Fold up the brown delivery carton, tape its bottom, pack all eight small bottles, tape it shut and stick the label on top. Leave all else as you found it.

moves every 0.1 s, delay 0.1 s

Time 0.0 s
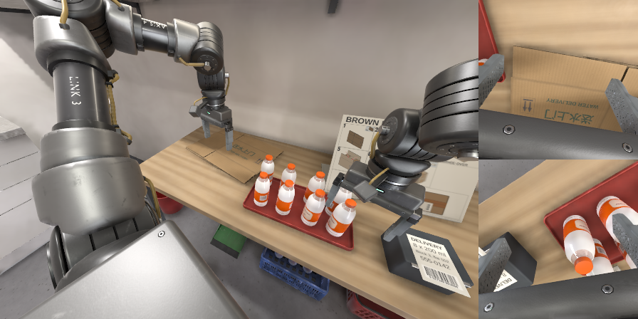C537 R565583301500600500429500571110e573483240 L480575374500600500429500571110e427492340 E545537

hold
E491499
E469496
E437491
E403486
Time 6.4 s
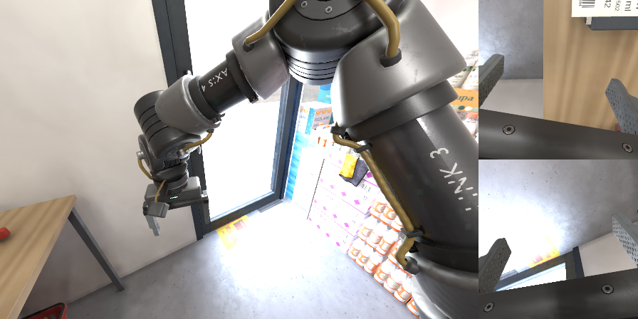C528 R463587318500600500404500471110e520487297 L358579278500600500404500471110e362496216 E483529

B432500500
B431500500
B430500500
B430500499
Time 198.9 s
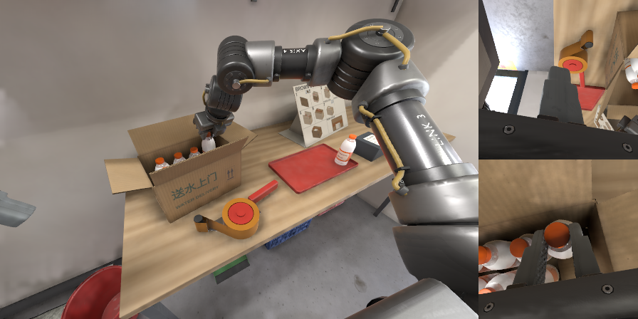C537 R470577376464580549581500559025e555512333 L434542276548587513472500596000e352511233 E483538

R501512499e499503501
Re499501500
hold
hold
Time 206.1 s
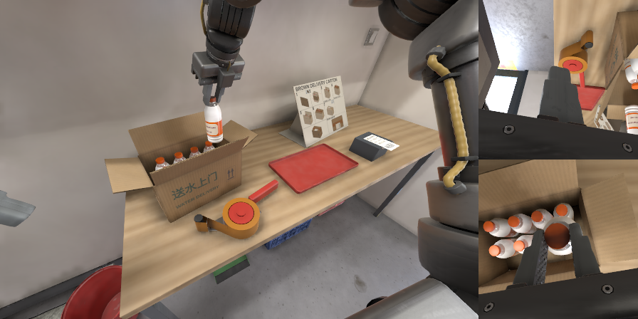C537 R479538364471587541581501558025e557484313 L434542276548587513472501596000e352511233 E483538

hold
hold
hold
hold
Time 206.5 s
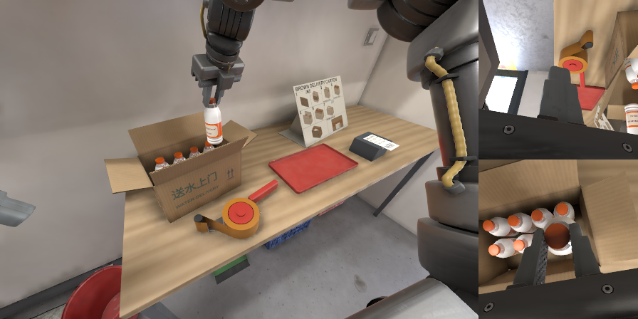C537 R479538364471587540581501558025e557484313 L434542276548587514472500596000e352511233 E483538

R501500500
hold
hold
R501499500
hold
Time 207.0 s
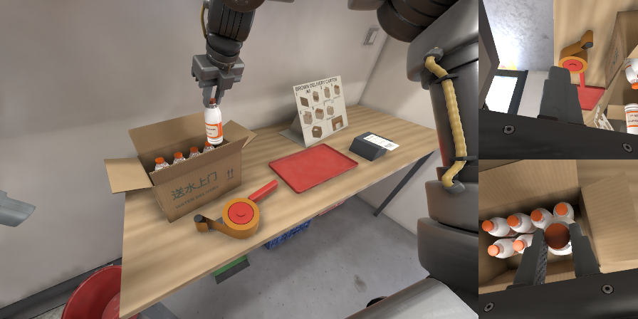C537 R479538364471587540581501558025e557484313 L434542276548587513472500596000e352511233 E483538

hold
R500516500
R500533500
R500545500
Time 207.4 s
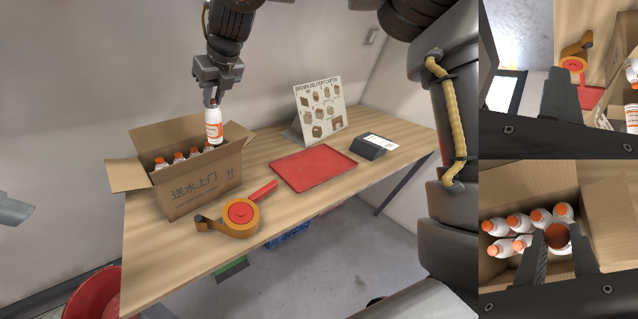C537 R479542364471587541581500558025e558487316 L434542276548587514472500596000e352511234 E483538

R501545500
R501547499
R500549499e500521517
R500549499e498521516
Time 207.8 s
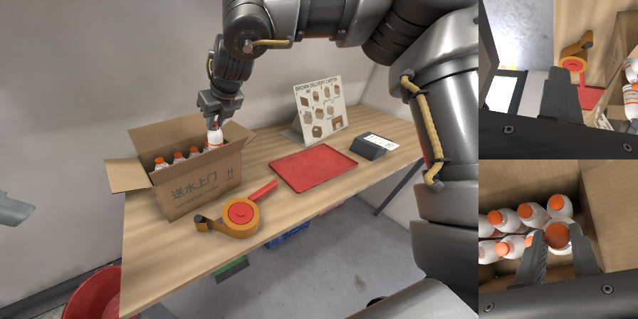C537 R479561364470586541581501558025e559496323 L434542276548587513472500596000e352511233 E483538

R500548499e497522516
R500538500e497519513
R501526500500500500522
R500512499
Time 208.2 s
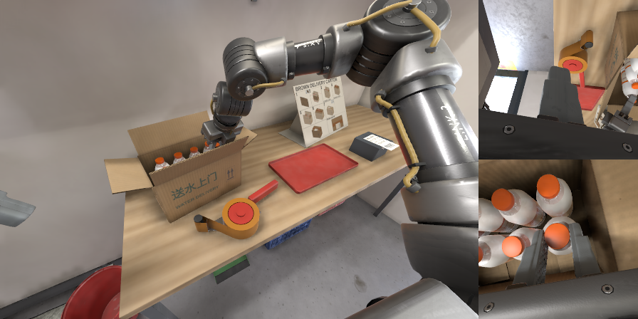C537 R479579364471587540581501558025e558503328 L434542276548587513472500596000e352511233 E483538

hold
R500500499
hold
hold
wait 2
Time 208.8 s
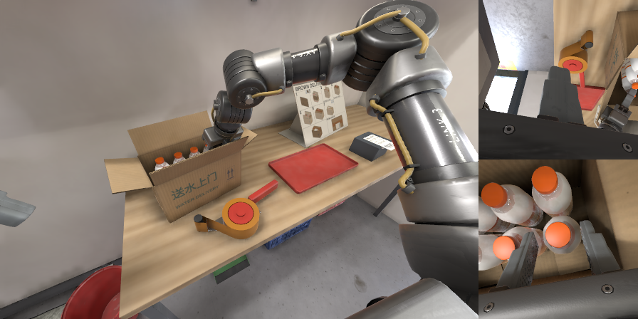C537 R479581364470586541581501558047e558504329 L434542276548587513472500596000e352511233 E483538

R500500499
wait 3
R500480500
R502459501
R506441504
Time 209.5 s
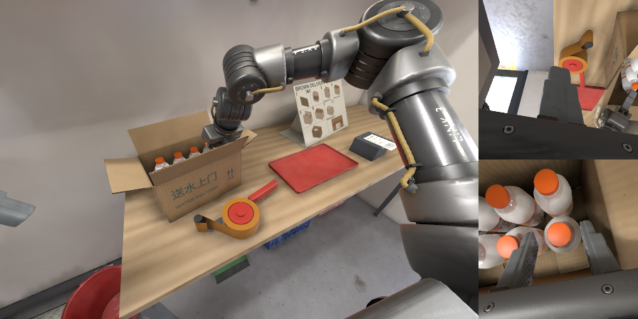C537 R479573364470586541581501558047e559500326 L434542276548587513472501596000e352511233 E483538

R514437508500500500519
R530446518e524478482
R547459529500500500540
R560473536500500500539
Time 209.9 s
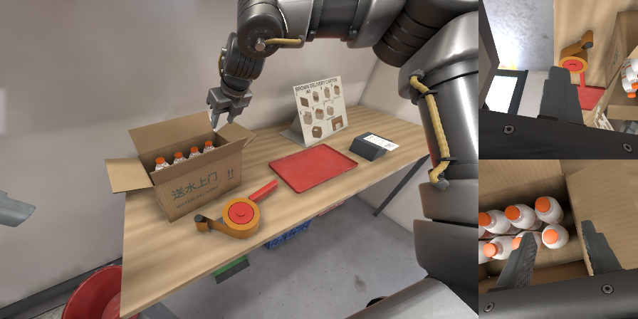C537 R493551373470586541581501558071e568492320 L434542276548587514472500596000e352511233 E483538

R561481536
R540490524
R515496510
hold
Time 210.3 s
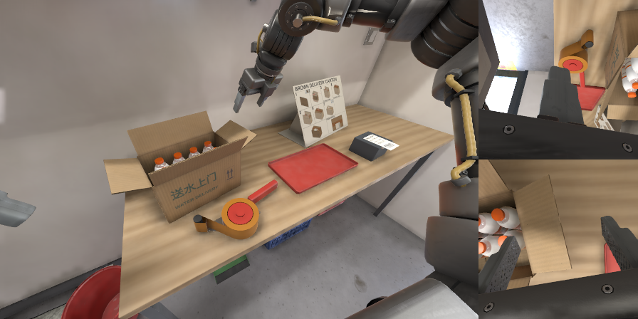C537 R506547381470586540581501558088e578493318 L434542276548587513472500596000e352511233 E483538

R498500499
hold
B496500496
B486500486
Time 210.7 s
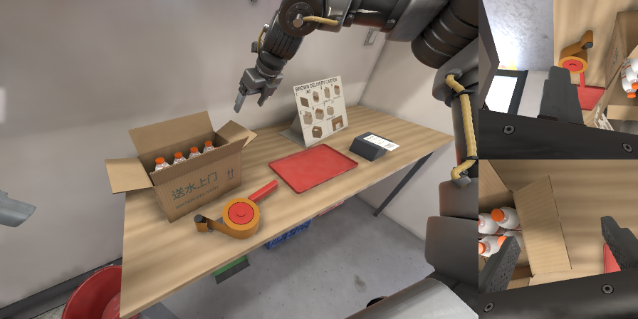C537 R506547381470586540581501558088e579493318 L434542276548587513472501596000e352511233 E483538

B471501473
R503497496 B458501461
B448502453
B443503448
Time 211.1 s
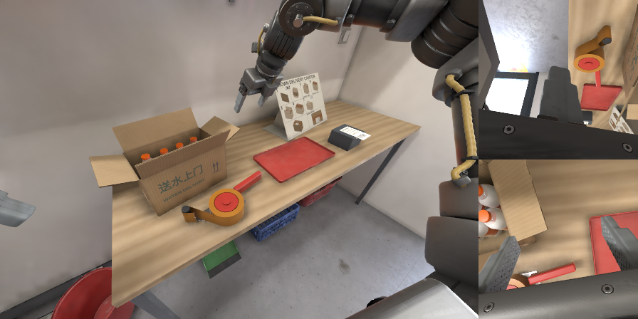C537 R507547381470586541581501558088e579493318 L434542276548587513472500596000e352511233 E483538

L500500500 B443503447
B448502453
B457501462
B469501473
